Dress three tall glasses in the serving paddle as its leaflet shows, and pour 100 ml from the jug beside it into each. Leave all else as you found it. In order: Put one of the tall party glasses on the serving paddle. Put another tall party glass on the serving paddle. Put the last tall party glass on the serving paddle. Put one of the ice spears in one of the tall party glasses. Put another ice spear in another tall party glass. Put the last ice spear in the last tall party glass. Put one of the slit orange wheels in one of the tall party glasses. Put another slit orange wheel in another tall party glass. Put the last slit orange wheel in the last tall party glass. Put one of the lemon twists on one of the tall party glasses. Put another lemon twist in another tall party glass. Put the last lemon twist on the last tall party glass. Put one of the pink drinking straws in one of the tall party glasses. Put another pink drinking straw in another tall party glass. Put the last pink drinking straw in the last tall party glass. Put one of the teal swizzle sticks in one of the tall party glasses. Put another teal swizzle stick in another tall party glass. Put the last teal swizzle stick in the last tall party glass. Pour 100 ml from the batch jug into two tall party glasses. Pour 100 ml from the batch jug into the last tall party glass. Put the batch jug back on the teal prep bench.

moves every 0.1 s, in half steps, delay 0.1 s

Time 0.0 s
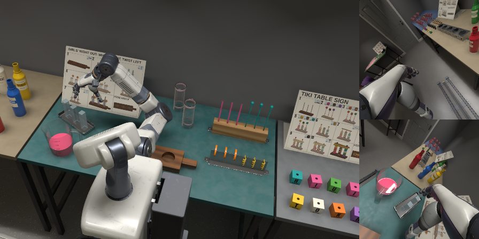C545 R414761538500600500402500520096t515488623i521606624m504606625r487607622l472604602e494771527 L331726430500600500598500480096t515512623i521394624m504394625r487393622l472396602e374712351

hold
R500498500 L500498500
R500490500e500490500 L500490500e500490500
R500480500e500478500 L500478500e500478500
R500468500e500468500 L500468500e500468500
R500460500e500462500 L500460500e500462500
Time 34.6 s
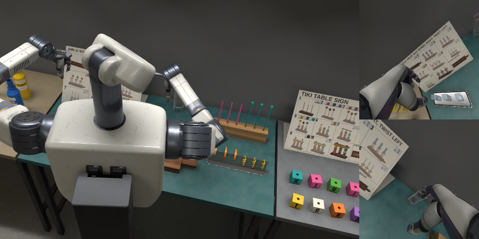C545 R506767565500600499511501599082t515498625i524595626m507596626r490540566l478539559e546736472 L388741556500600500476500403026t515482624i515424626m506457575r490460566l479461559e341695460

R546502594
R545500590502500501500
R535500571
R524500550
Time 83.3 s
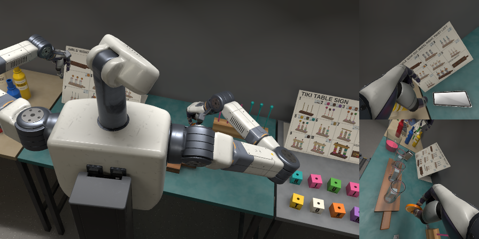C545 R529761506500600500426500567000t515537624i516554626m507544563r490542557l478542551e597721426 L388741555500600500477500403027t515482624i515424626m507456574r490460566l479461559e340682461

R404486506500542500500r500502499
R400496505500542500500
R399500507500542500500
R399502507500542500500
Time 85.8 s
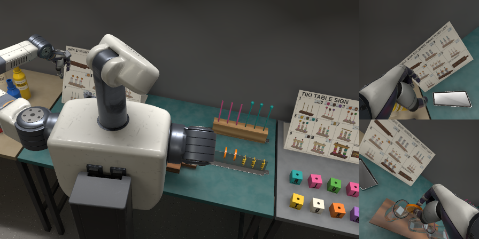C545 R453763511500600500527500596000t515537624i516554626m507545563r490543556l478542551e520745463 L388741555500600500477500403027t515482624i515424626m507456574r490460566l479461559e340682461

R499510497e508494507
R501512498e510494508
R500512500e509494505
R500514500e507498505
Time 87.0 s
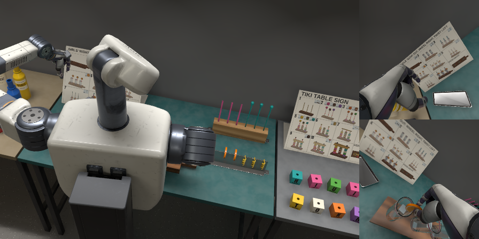C545 R453770511500600500527500596000t516537624i516554626m507545563r490543556l478542551e523745463 L388741555500600500477500403027t515482624i515424626m507456574r490460566l479461559e340682461

R500512500
R500512500
R500510500
R500506500
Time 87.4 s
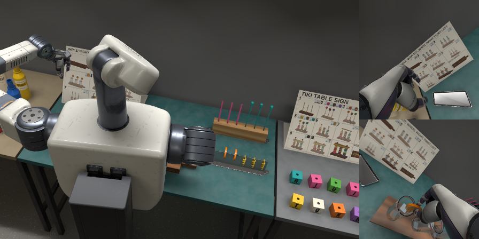C545 R453772511500600500527500596000t516537624i516554626m507545563r490543556l478542551e523746462 L388741555500600500477500403027t515482624i515424626m507456574r490460566l479461559e340682461

R500500500
hold
hold
hold
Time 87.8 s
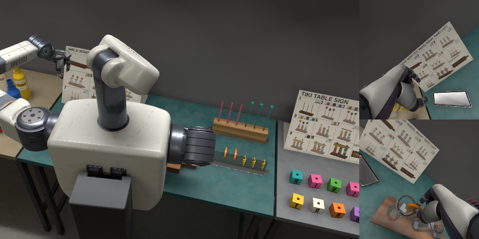C545 R453772511500600500527500596000t516537624i516554626m507545563r490543556l478542551e523746462 L388741555500600500477500403027t515482624i515424626m507456574r490460566l479461559e340682461

hold
Rt501511497i502490497
Rt500507498i501494498
Rt500501499i500498499
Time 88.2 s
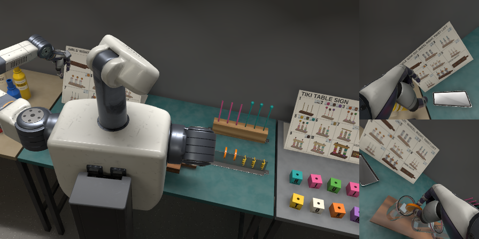C545 R453772511500600500527500596000t516538624i517554626m507545563r490543556l478542551e523746462 L388741555500600500477500403027t515482624i515424626m507456574r490460566l479461559e340682461

Rt500498500i499501500
Rt501496500i500503500
Rt500494500i499508500m500500501r500499501l500500501
Rt500491500i499510499m500498504r500498503l500498504
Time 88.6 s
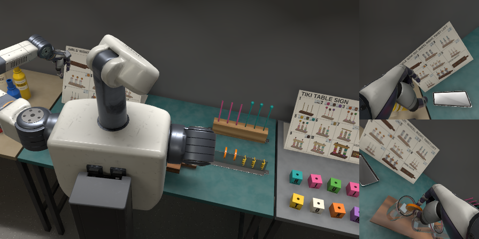C545 R453772511500600500527500596002t516534624i516556626m507545563r490543556l478542551e523746462 L388741555500600500477500403027t515482624i515424626m507456574r490460566l479461559e340682461

Rt500496500i499507499m500497506r500496505l500499503
Rt500499500m500500505r500498506l501498505
R500492500m500500503l500500503
R500472500m500500502l500500503
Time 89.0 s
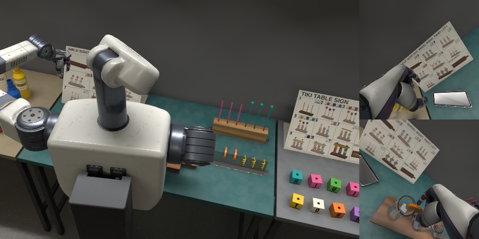C545 R453772511500600500527500596010t516529624i515565625m507544569r490540562l478540556e523746462 L388741555500600500477500403027t515482624i515424626m507456574r490460566l479461559e340682461

R509454499500496500500m500500502r500500502l500500502
R535450498500486500500m500500502r500500502
R566460495500474500500m500500502r500500502
R590478494500466500500m499500502r500500502l501500501
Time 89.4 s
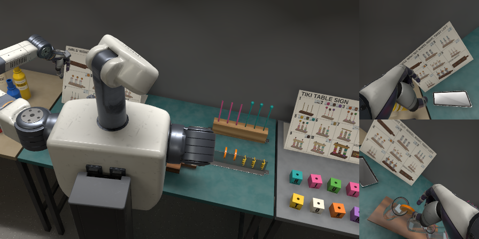C545 R457764511500600500521500598010t516529624i515565625m507543571r490540564l478540558e525745464 L387741555501600500477500403027t515482624i515424626m507456574r490460566l479461559e340682461

R601492493500460500500m499500502e629488481
R603502492498460499500m500500502e637480471
R601502493498460499500l500499501
R600502491500460500500
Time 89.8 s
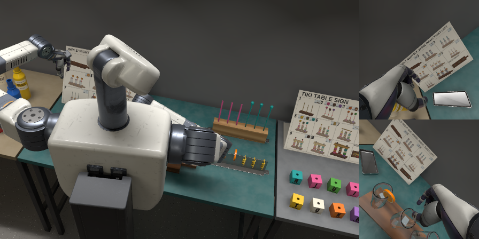C545 R477762509500600500494500600010t516529624i515565625m506543573r490540566l479540559e550743461 L388741555500600500477500403027t515482624i515424626m507456574r490460566l479461559e340682461

R600502491500460500500
R600502491500460500500
R601502493500460500500
R601502493499460502500
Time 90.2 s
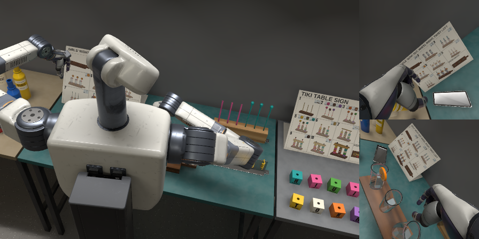C545 R497762507501600500466500594010t516529624i515565625m507543574r490540566l478539560e575735449 L388741555500600500477500403027t515482624i515424626m507456574r490460566l479461559e340682461

R601500493499460502500
R603502494498460499500
R601504493498460499500
R601508493500460500500
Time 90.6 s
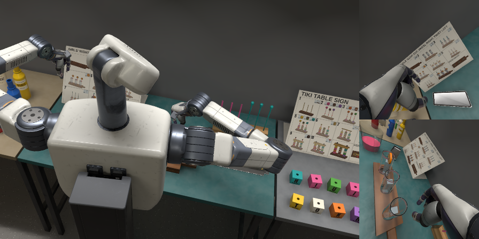C545 R518763506501600500441501581010t516529624i515565625m507543574r490540566l478539560e594721436 L388741555500600500477500403027t515482624i515424626m507456574r490460566l479461559e340682461

R601514493499460502500
R603522492500460500500
R601528493500460500500
R600536491500460500500
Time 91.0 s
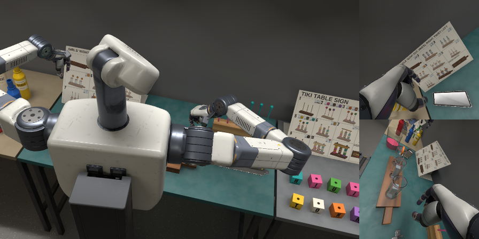C545 R538766505501600500422500562010t516529624i515565625m507543574r490540566l478539560e603708425 L388741555500600500477500403027t515482624i515424626m507456574r490460566l479461559e340682461

R599540493499460502500
R599542493500458500500
R597542492500460500500
R591544492500462500500
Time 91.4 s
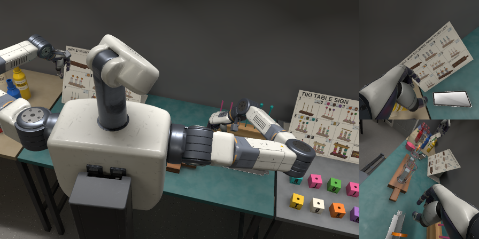C545 R558774503500600500408500538010t516529624i515565625m507543574r490540566l478539560e605705422 L388741555500600500477500403027t515482624i515424626m507456574r490460566l479461559e340682461

R577546495500468500500
R546544498501480498500
R520536499499490497500
R504520500
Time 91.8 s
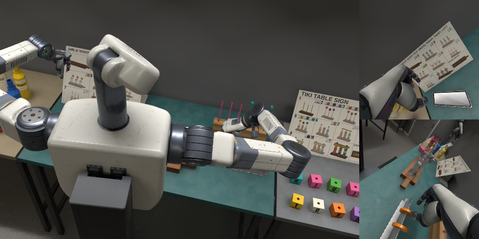C545 R571783502500600500402499521010t516529624i515565625m507543574r490540566l478539560e603710424 L388741555500600500477500403027t515482624i515424626m507456574r490460566l479461559e340682461

hold
R500500500
hold
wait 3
R498514499
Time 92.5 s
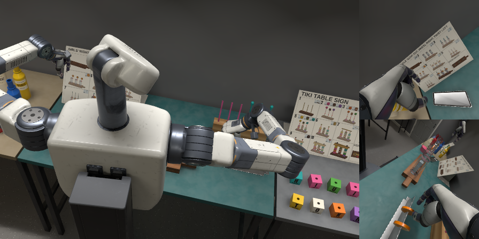C545 R572784502500600500402500520010t516529624i515565625m507543574r490540566l478539560e602711425 L388741555500600500477500403027t515482624i515424626m507456574r490460566l479461559e340682461

R498528499e496506505
R498540499
R502540501
R501538498
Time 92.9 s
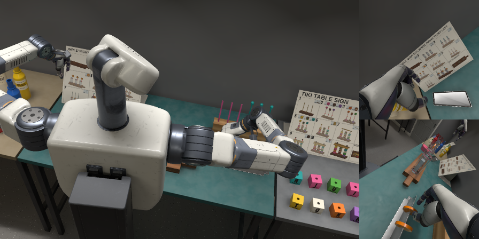C545 R571789502500600500402500520010t516529624i515565625m507543574r490540566l478539560e601712426 L388741555500600500477500403027t515482624i515424626m507456574r490460566l479461559e340682461

R500526500
R500514500
hold
hold
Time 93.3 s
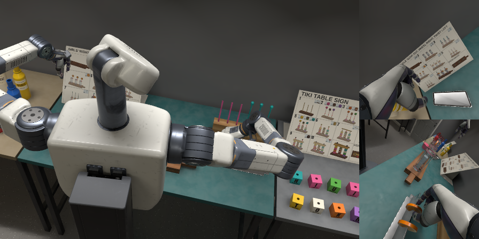C545 R572794502500600500402500520010t516529624i515565625m507543574r490540566l478539560e600715427 L388741555500600500477500403027t515482624i515424626m507456574r490460566l479461559e340682461

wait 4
Rt499505500i500497500
hold
Ri500497500
Rt500504500i500497500
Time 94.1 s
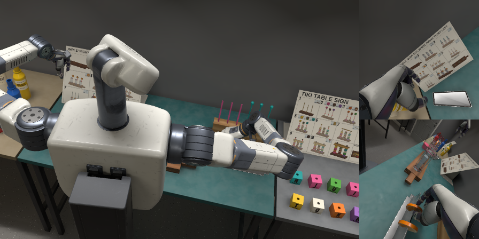C545 R572795502500600500402500520007t515531624i515564625m507543574r490540566l478539560e600715426 L388741555500600500477500403027t515482624i515424626m507456574r490460566l479461559e340682461

Rt500504500i500497500
Rt500504500i500496500
Rt500504500i500496500
Rt500504500i500496500
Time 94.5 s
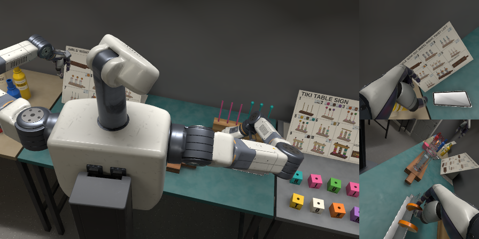C545 R572795502500600500402500520000t515537624i516559625m507543574r490540566l478539560e600715426 L388741555500600500477500403027t515482624i515424626m507456574r490460566l479461559e340682461

Rt500501500i500499500
Rt501504498i501496498r500500499l500500499
Rt501508497i501492497m500500497r500500497l501500497
Rt501510496i501491497
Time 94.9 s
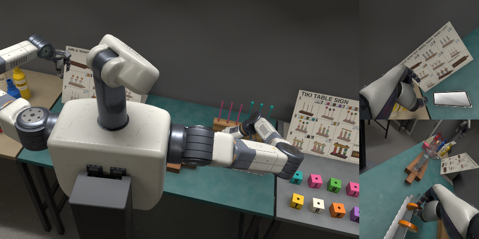C545 R572794502500600500402500520000t515538625i516558625m507543574r490540566l478539560e600715426 L388741555500600500477500403027t515482624i515424626m507456574r490460566l479461559e340682461

R500490500m500500497r500500497l501501497
R500468500t501509497m500500497r500500497l501501497
R496450500500504500500m500500497
R487442501500510500500m500500497r500500497l500500498
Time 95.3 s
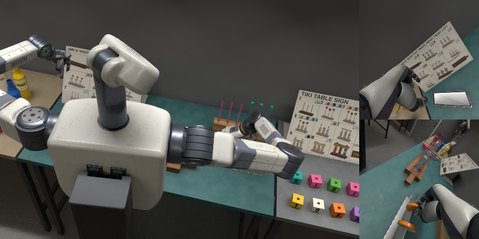C545 R571792502500600500402500520000t515540624i516557625m507543570r490540562l479540556e600714426 L388741555500600500477500403027t515482624i515424626m507456574r490460566l479461559e340682461

R468444501500518500500
R452452503500530500500m500500497r500501497l500500498
R439458503499538502500
R434460500501540503500
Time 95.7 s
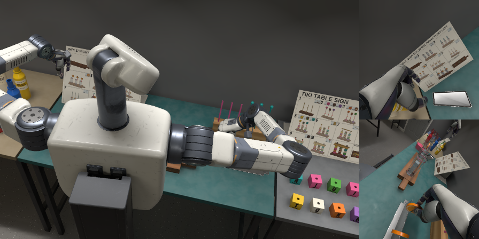C545 R566781502501600500405501532000t515540624i516557625m507544567r490540559l479540553e604708422 L388741555500600500477500403027t515482624i515424626m507456574r490460566l479461559e340682461

R434460500502540501500m500500497r500501498l500501499
R434460500500540500500
R433460502500542500500
R435460503499542502500m500501499r499501499l500501499
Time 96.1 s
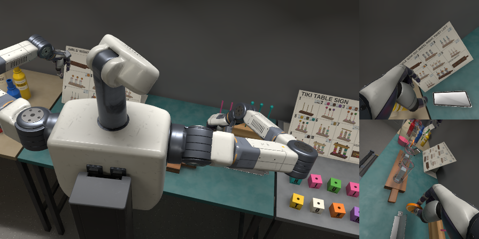C545 R553773502501600500418500557000t515540624i516557625m507544564r490541557l479541552e605704419 L388741555500600500477500403027t515482624i515424626m507456574r490460566l479461559e340682461

R433460502499542502500
R433462502499540502500
R431462502500542500500
R430464503500542500500e481534538
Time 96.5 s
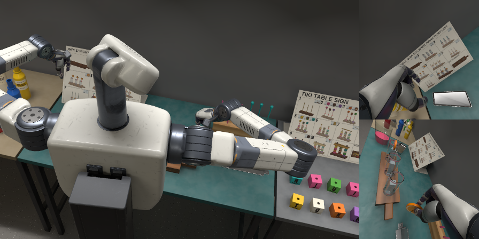C545 R539765503500600500437500577000t515540624i516557625m507545563r490542556l478542551e605704421 L388741555500600500477500403027t515482624i515424626m507456574r490460566l479461559e340682461

R428470503500542500500
R424478503500542500500
R418488503500542500500
R413496503500542500500
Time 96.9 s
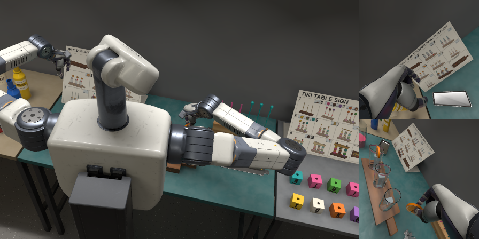C545 R527760503500600500458500591000t515540624i516557625m507545563r490542556l478542551e600714430 L388741555500600500477500403027t515482624i515424626m507456574r490460566l479461559e340682461

R411502503500540500500
R411502505501540498500
R409502504501542498500
R409502504500542500500e384556576
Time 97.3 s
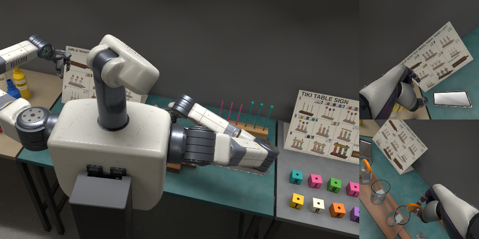C545 R509759504500600500486500599000t515540624i516557625m507545563r490542556l478542551e583730444 L388741555500600500477500403027t515482624i515424626m507456574r490460566l479461559e340682461

R411504503500540500500
R416502502501538498500
R434508500499530497500
R457518501498520499500
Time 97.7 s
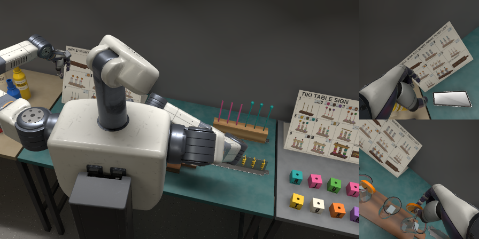C545 R491759505499600500515500599000t515540624i516557625m507545563r490542556l478542551e560740457 L388741555500600500477500403027t515482624i515424626m507456574r490460566l479461559e340683461

R481522499
R494514498
hold
R500500500
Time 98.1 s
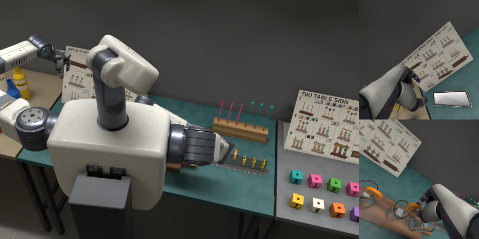C545 R483762505500600500527500596000t515540624i516557625m507545563r490542556l478542551e552743459 L388741555500600500477500403027t515482624i515424626m507456574r490460566l479461559e340683461

hold
hold
hold
hold
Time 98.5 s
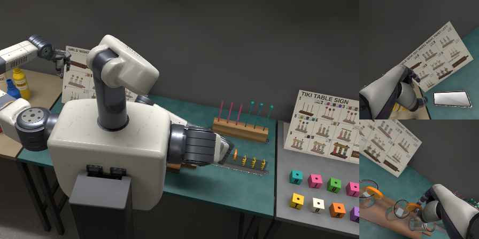C545 R483762505500600500526500596000t515540624i516557625m507545563r490542556l478542551e552743459 L388741555500600500477500403027t515482624i515424626m507456574r490460566l479461559e340683461

hold
R501504498
R501510498
R501514498
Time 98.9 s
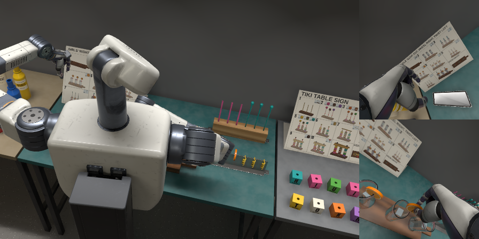C545 R483762505500600500526500596000t515540624i516557625m507545563r490542556l478542551e552743459 L388741555500600500477500403027t515482624i515424626m507456574r490460566l479461559e340683461

R500512500
R500512500
R500512500
R500512500500502500500
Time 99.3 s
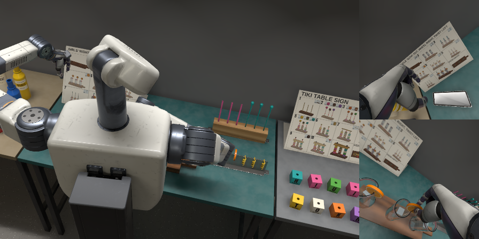C545 R484765504500600500526500596000t515540624i516557625m507545563r490542556l478542551e552744458 L388741555500600500477500403027t515482624i515424626m507456574r490460566l479461559e340683461

R500512500
R500512500
R500512500
R500512500
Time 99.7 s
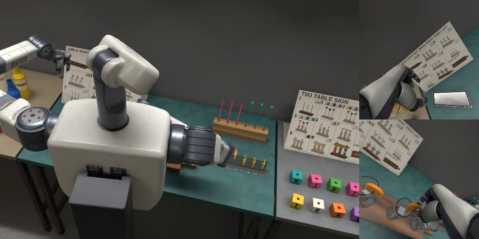C545 R484768504500600500527500596000t515540624i516557625m507545563r490542556l478542551e553745457 L388741555500600500477500403027t515482624i515424626m507456574r490460566l479461559e340683461

R500512500e507498498
R500512500
R500512500
R500512500t501507498i501491497r500501500
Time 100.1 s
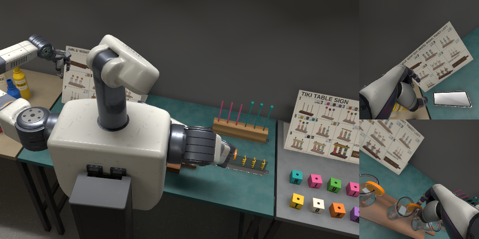C545 R484770504500600500527500596000t515540624i516557625m507545563r490542556l478542551e553745456 L388741555500600500477500403027t515482624i515424626m507456574r490460566l479461559e340682461

R502512501
R502510501
R500500500
hold
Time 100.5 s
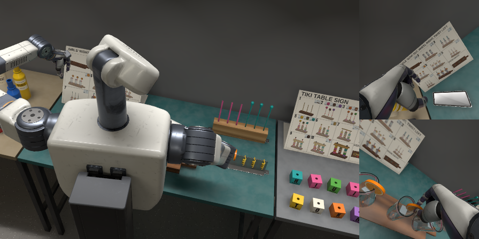C545 R484772505500600500527500596000t515539624i516556625m507545563r490543556l478542551e554745455 L388741555500600500477500403027t515482624i515424626m507456574r490460566l479461559e340682461

hold
hold
hold
hold
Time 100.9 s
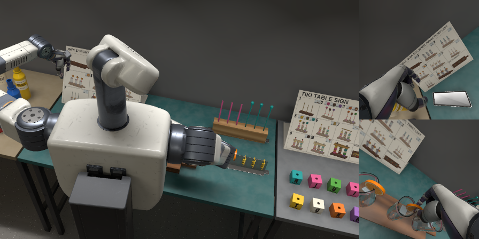C545 R484772505500600500527500596000t515539624i516556625m507545563r490543556l478542551e553745455 L388741555500600500477500403027t515482624i515424626m507456574r490460566l479461559e340682461

Ri501493497
Rt501504499i501496499
Rt500499500i500501500
Rt500498500i500502500
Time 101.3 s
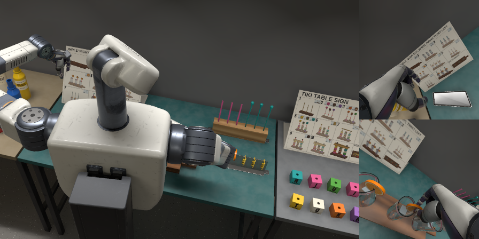C545 R484772504500600500527500596000t515538624i516557625m507545563r490543556l478542551e553745455 L388741555500600500477500403027t515482624i515424626m507456574r490460566l479461559e340682461

Rt500496500i499504500
Rt500492500i499507500m500499503r500499502l500499502
Rm500500504r500499504l500499503
Rm500497506l501497504
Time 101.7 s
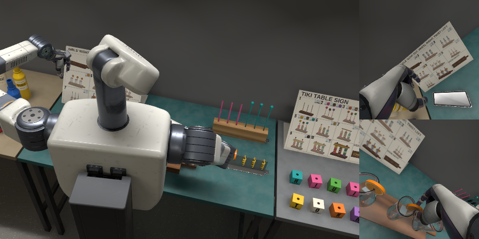C545 R484772504500600500527500596003t515534624i516561625m507544563r490543556l478541551e553745455 L388741555500600500477500403027t515482624i515424626m507456574r490460566l479461559e340682461

Rm499499507r500499506l501499505
R501486498m499500504
R501464498m499501504r500499505l500500503
R515450499500492500500m500500502r500500502
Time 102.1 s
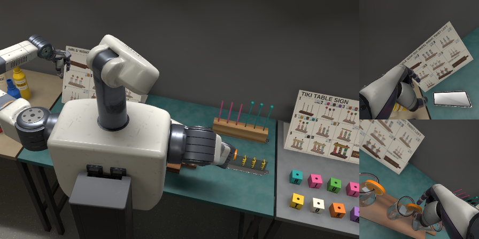C545 R484770504500600500527500596009t515529624i515565625m506543571r490541563l479540557e553745456 L388741555500600500477500403027t515482624i515424626m507456574r490460566l479461559e340682461

R541452499500480500500m500500502r500500502l500500502
R567468498500470500500m500501502r500500501
R581486496500462500500e611456461
R583498495500460500500e616448448
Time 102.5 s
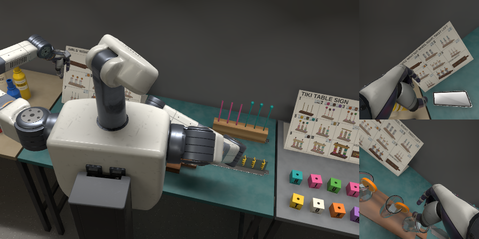C545 R493762504500600500512500599010t515529624i515565625m506543573r490541566l478539559e562741455 L387741555501600500477500403027t515482624i515424626m507456574r490460566l479461559e340682461

R585502496500460500500e611442437
R583502495500460500500e605434431
R581502496500460500500
R584502498499460502500
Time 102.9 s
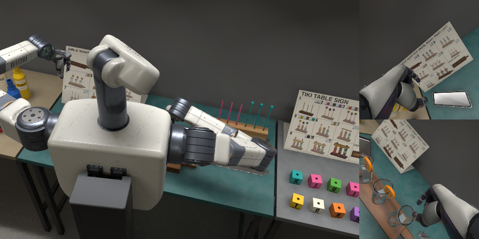C545 R509762503501600500484500599010t515529624i515565625m506544574r490541566l478539560e584729443 L388741555500600500477500403027t515482624i515424626m507456574r490460566l479461559e340682461

R585504496499460502500
R585506496499462502500
R585508496500460500500
R584514498500460500500
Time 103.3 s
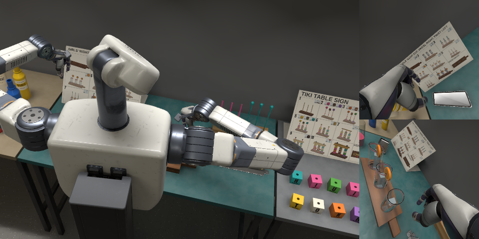C545 R526763502501600500457501590010t515529624i515565625m506544574r490541566l478539560e600714429 L388741555500600500477500403027t515482624i515424626m507456574r490460566l479461559e340682461

R582518497500460500500
R582522497499462502500
R587524497500460500500
R585526496500460500500
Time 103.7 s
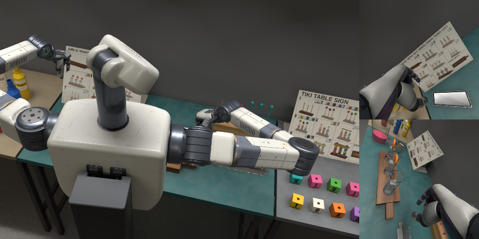C545 R541766502501600500437501578010t515529624i515565625m506544574r490541566l478539560e606701420 L388741555500600500477500403027t515482624i515424626m507456574r490460566l479461559e340682461

R585528496500458500500
R582528497500460500500
R582528497500458500500
R581526496500458500500
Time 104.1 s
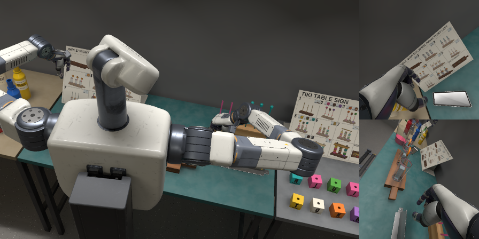C545 R559772501501600500418501557010t515529624i515565625m506544574r490541566l478539560e607698417 L388741555500600500477500403027t515482624i515424626m507456574r490460566l479461559e340682461

R582526497500458500500
R579528496500462500500
R574534496500464500500
R556536498500472500500
